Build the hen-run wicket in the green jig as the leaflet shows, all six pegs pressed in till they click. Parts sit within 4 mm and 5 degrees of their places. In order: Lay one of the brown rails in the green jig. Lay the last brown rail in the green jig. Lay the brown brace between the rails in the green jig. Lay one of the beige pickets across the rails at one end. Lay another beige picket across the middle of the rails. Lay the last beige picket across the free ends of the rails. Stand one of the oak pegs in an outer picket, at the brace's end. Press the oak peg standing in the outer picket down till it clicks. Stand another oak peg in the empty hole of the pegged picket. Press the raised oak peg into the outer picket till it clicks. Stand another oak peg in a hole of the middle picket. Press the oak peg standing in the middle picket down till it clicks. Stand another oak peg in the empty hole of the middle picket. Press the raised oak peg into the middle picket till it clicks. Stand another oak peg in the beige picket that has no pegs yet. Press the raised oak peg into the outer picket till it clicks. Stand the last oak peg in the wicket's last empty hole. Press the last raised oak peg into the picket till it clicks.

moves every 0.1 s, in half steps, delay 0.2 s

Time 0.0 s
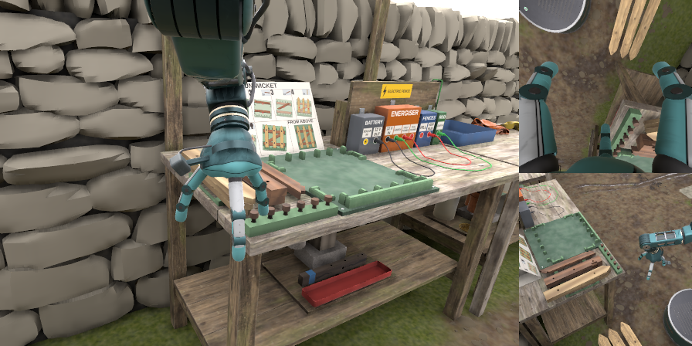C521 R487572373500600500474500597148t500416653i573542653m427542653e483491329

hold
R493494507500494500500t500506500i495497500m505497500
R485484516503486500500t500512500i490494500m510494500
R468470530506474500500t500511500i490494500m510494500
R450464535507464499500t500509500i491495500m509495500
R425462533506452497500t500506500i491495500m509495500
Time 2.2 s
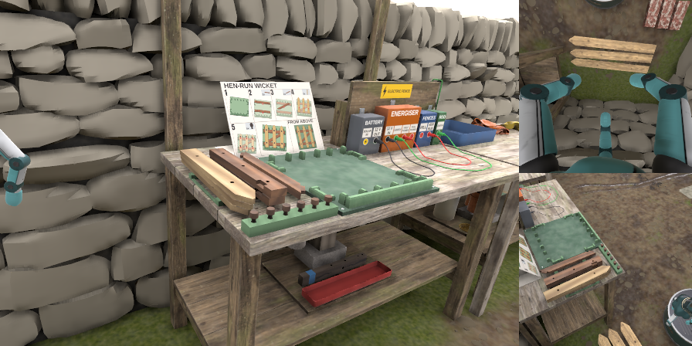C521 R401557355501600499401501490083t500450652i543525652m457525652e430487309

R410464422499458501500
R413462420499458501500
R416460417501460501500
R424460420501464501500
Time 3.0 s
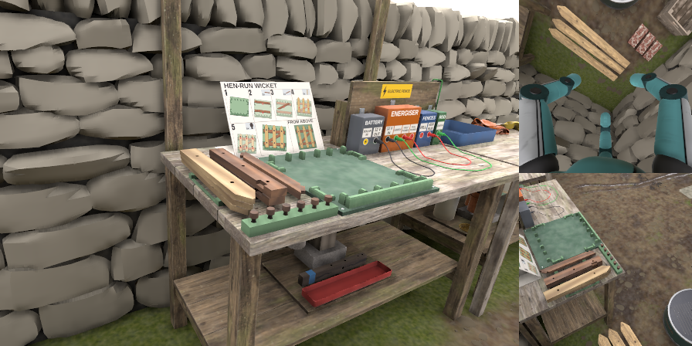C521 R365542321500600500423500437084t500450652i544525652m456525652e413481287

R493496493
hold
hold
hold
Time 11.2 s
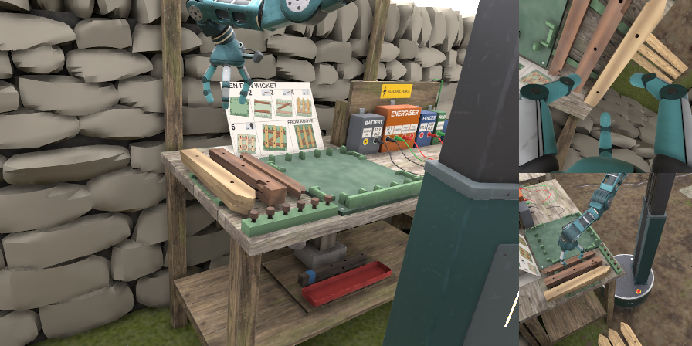C521 R476540488500600500417500445084t500450652i544525652m456525652e519480446

hold
hold
hold
B500500500
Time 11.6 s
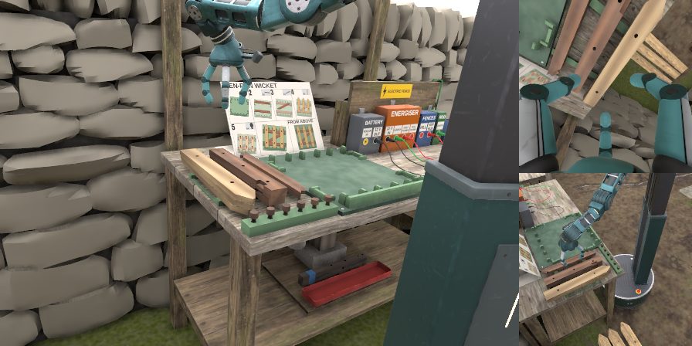C521 R475540487500600500417500444084t500450652i544525652m456525652e519480446

R500504500
R500516500e500516500
R500530500e500534500
R500546500e500546500
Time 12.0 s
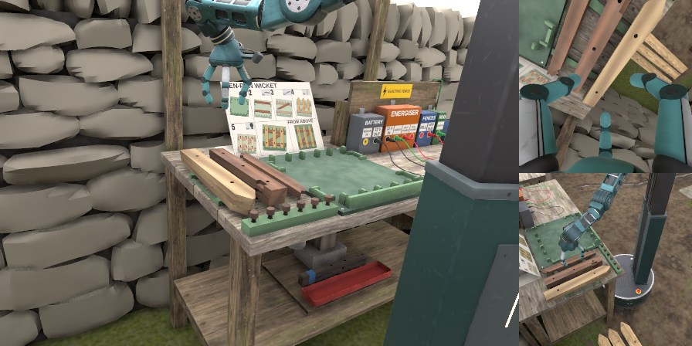C521 R475540487500600500417500444084t500450652i544525652m456525652e519480446

R499554501e500544500
R500554500e500544500
R500546500e500544500
R500544500e500546500
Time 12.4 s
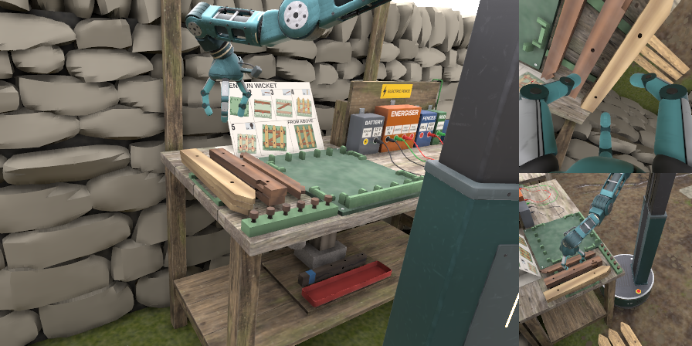C521 R475550487500600500417500444084t500450652i544525652m456525652e519488446

R500548500e500548500
R501548501e500548500
R500546500e500548500
R500540500e501548499
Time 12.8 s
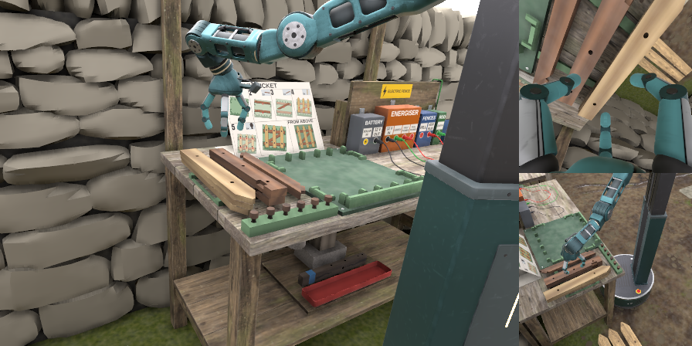C521 R475560487500600500417500444084t500450652i544525652m456525652e519497446

R501530499e501546499
R501516499e501528499
hold
hold
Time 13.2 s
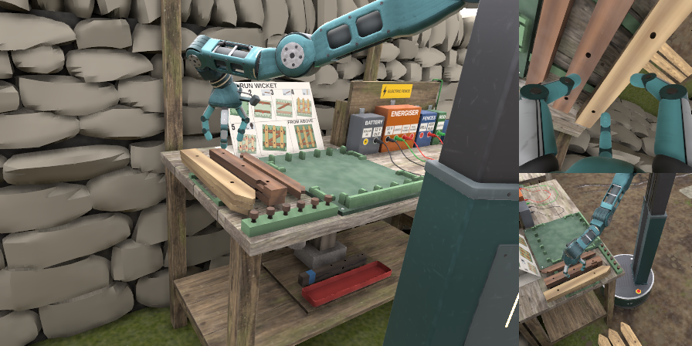C521 R475568487500600500417500444084t500450652i544525652m456525652e519507446

hold
hold
R511516503
R525532504500502500500
R544552506500504500500
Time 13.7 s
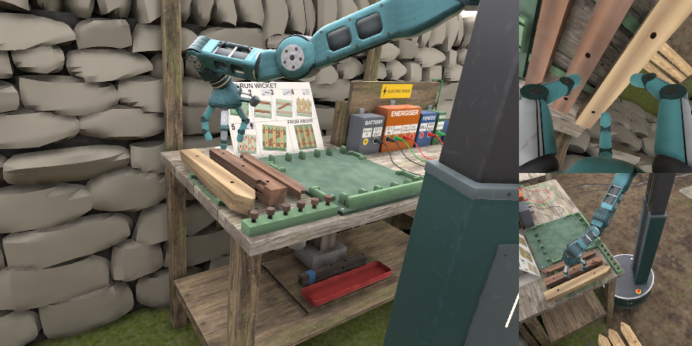C521 R475568487500600500417500444084t500450652i544525652m456525652e519508446

R552560507500506500500
R546554506
R532536503
R517518501
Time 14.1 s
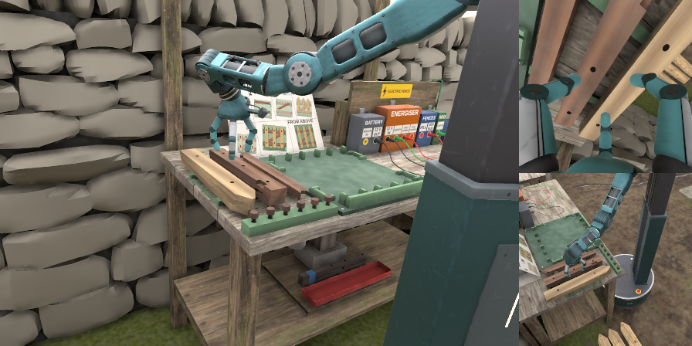C521 R483577488500600500416500446084t500450652i544525652m456525652e525517445

hold
hold
hold
hold
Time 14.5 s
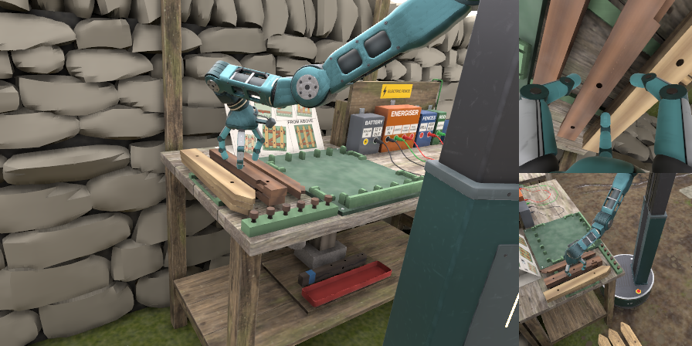C521 R487582488500600500415500447084t500450652i544525652m456525652e529522445

R501504501500502500500
R501510501
R501518501
R501524501
R501526501
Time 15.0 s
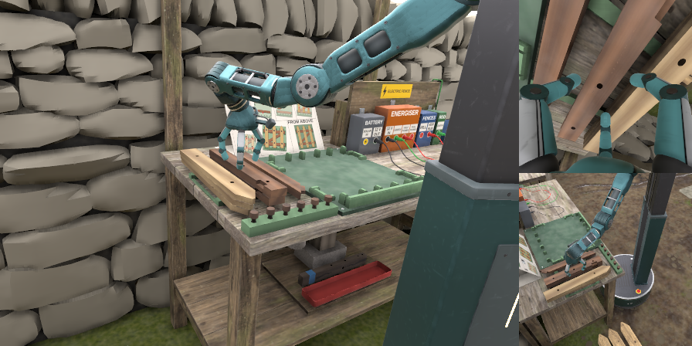C521 R487583489500600500415500447084t500450652i544525652m456525652e529522445

R500524500t500503500i498499500m503499500
R500518500t500508500i493496500m507496500
R500512500t500512500i490494500m510494500
R500506500t500511500i490494500m510494500
